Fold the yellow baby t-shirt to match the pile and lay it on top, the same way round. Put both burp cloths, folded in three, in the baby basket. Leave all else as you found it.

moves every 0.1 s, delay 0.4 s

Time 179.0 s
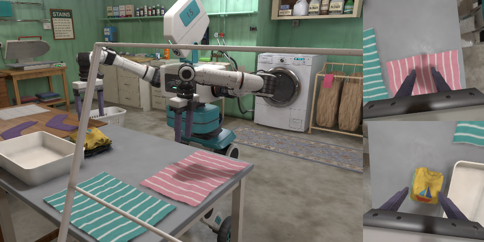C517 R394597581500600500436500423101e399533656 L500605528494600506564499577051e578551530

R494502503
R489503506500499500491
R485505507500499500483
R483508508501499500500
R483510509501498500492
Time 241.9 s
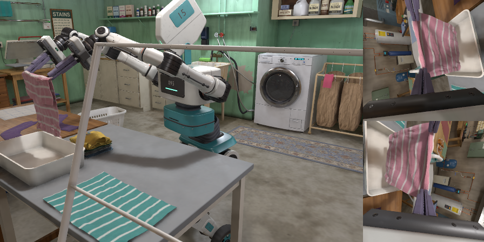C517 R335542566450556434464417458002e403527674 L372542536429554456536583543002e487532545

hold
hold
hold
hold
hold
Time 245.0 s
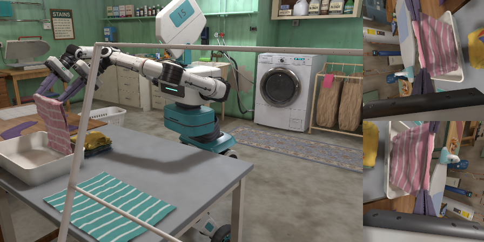C517 R339569572454564439459423450002e399533682 L376570541432562459541577549002e488542537

R487511486498500502500e498506484 L489511486498500501500
R488512487 L489512487499500502500
R489512488499500502500 L489512487498500502500
R489513488498500502500 L490514487498500501500
R489513488 L490514488499500501500
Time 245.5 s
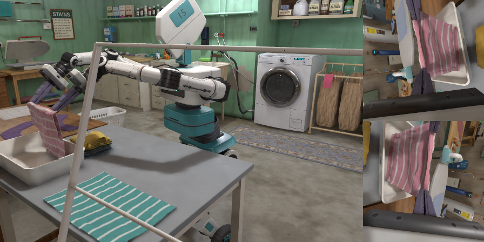C517 R333577565453563438460422452002e398538674 L370577534432560458539578548002e486547537

R490514489499501501500 L490514489499500502500
R490514489498501502500 L491514489498500502500
R489514489498500502500 L491514489498500501500
R490514489499500502500 L490514488498500501500
R490515489499500502500 L490514488
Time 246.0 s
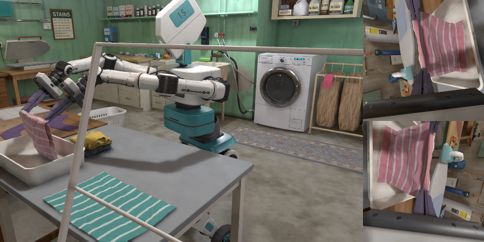C517 R327584558452560436462420454002e397544666 L364584527430557457537581546002e484553538

R490514488498500502500 L491515488499500501500
R490515489 L491515489498500502500
R490514490498501501500 L491515489
R491513491 L492513490499500501500
R492511492499500502500 L494511492499500501500
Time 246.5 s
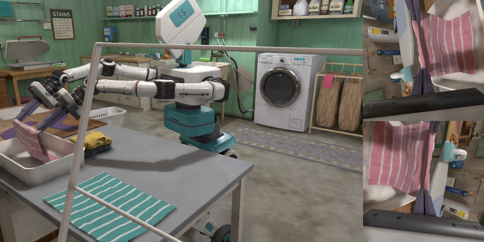C517 R322592552450557434464418456002e397552658 L359592521429554455536583543002e481558540

R495508494 L496507494499499501500
R497505497 L497504496499499501500
L499502499
hold
R500500500
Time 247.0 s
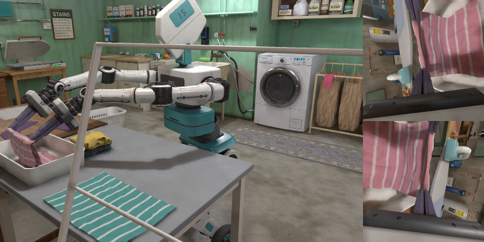C517 R318600546449554433466416458002e398560651 L355600515428552454534584542002e478563543

hold
hold
hold
hold
hold
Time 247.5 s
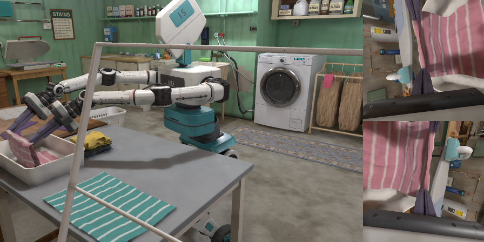C517 R317600546449554433466416458002e398560650 L354601515428551453533585541002e478564543

L500500499
hold
hold
hold
hold
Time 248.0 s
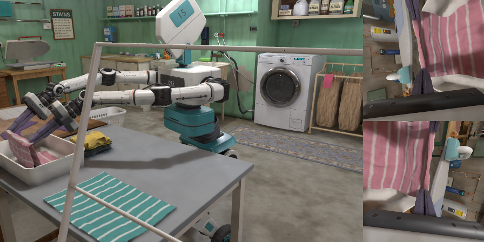C517 R317600546449554433466416458002e398560650 L354600515428551453533585541002e478564543

hold
R500501501 L501501501500500499500
R501503502501500499500 L502503502501500499500
R503506504502500498500 L503505504503500498500
R506509506504500497500 L505509505504500496500
R507510508505500496500 L507511506504501495500
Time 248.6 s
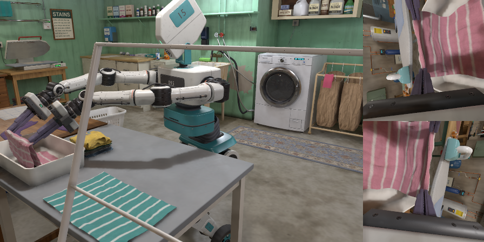C517 R317601546449554433466416458002e398560650 L354601515428551453533585541002e478564543

R509512509505501495500 L508512507505501495500
R510513509505500495500 L509512507506500495500
R509512510506500495500 L508512508506500495500
R509511510506500495500 L509512508505500495500
R509512510506500495500 L509512508505500495500
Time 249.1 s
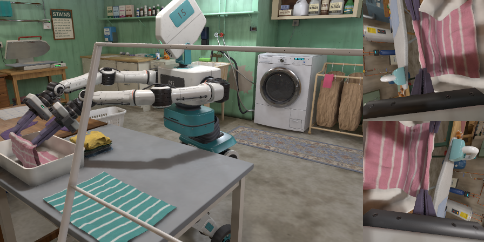C517 R320605549452560437461420454002e398559652 L357605518431558458539580546002e479564542

R510512509506500494500 L509512508506499495500
R510512509507500494500 L509512508506499495500
R510512510507500495500 L509512508505500495500
R510512510506500495500 L509512508505500495500
R509512510506500495500 L509512509506500495500
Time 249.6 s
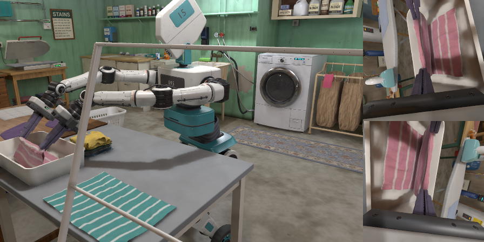C517 R325612554458571444454430445002e397558653 L361612522436569465546570554002e479565541

R509513510507500494500 L509512508506500495500
R510512509507500494500 L509512508506500495500
R510511509507500495500 L510512508505500495500
R510511510507501495500 L510512509505500495500
R510511510507501495500 L509511509505500495500
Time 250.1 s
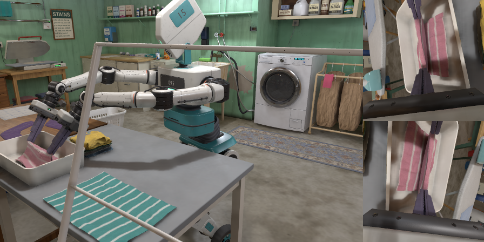C517 R331618560466581453448442437002e398559652 L366618527443578473552560562002e480567541

R510510509506500495500 L508509508505500496500
R509508508505500495500 L507508507504500497500
R506506506504500497500 L506506505502500498500
R503504504503500498500 L503503502501500498500
L501501500
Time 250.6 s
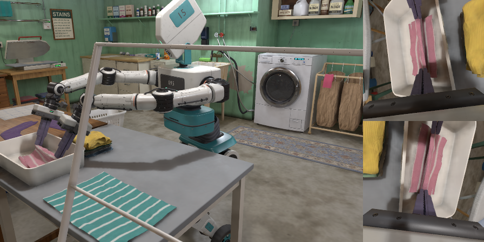C517 R336625565474590464442456431002e399560649 L371625532450585481556548567002e480569541

hold
R500500500
hold
hold
R500500501 L501501501501500500500
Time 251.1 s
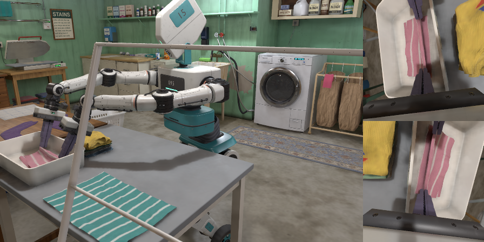C517 R339627567479593469440463429002e400560647 L373627534453587484558544569002e480569541

R501501501501500499500 L502503502501500499500
R502503502502500499500 L504505503502500498500
R502505503502500499500 L505506504503499498500
R501504503502500499500 L504504503502499498500
R501502502502500499510 L502503502501500498510
L501501501
hold
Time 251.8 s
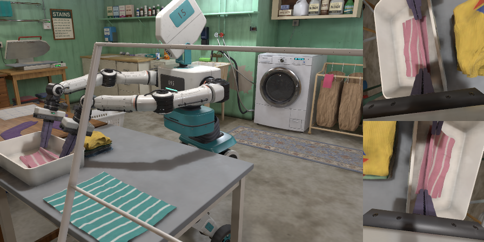C517 R339628568480593471440465428002e400561646 L375629535455588487558541570002e480570540

R500500501500500500500
hold
hold
hold
hold
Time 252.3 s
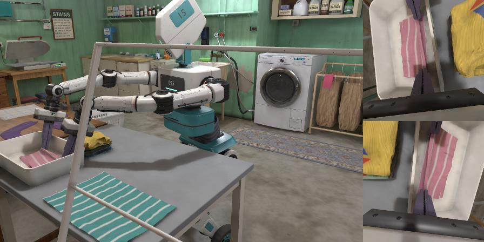C517 R339629569481594472440466428012e401561645 L375629536456589488559539571012e480570541

R500498499 L500497501
R500495499500500500507 L500494500500500501507
R500489499499500500500 L500489500
R500484499498499501508 L500483500499500501508
R500480499498500502500 L500478500499500501500
R501478499498500502500 L500476499499500501500
R501477498497500502500 L501476500499500501500
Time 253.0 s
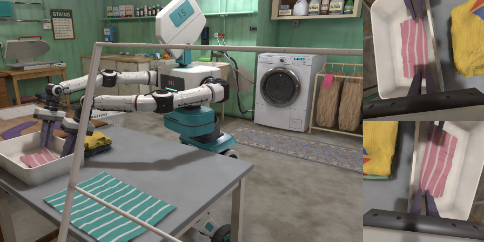C517 R339627568481594472440466428012e401560645 L375628536456589487559539571012e480569540

R501476498497500502500 L501476500498500501500
R501476499498500502500 L501476499498500501500
R501476499498500502500 L502476499499500501500
R501478499497500502500e500485508 L502478499499500501500
R501480498 L502481499499500501500
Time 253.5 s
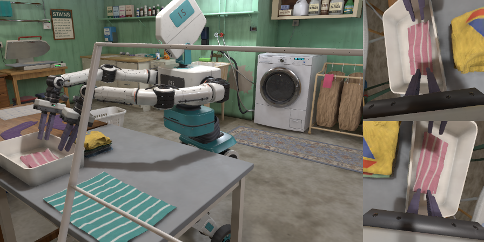C517 R340615568478592467441461429020e399553651 L375615536454588485558542570020e481562539

R501486499499500501500 L501487499
R500492499499500501500 L500493499
L500497500
L500499500500500501500
hold
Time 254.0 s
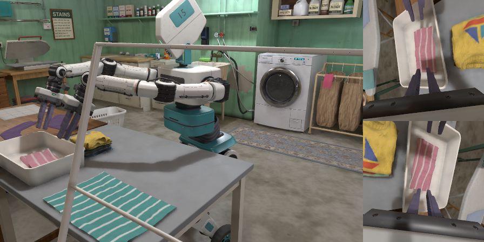C517 R340603567475590464443456431020e400547654 L376603536452586483557545569020e482557539

hold
B500500501
B500500510
R501500500 B500500526
R502500498 L501500498 B500500543
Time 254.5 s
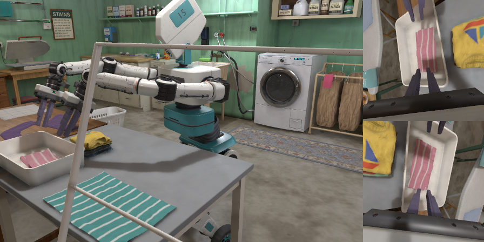C517 R340602567474589463443455431020e399546654 L376602535451586483557545569020e483557538

L502500498 B500500555
B500500560
R500500499 L500500500 B500500559
L500500500 B500500551
R500500500 B500500538
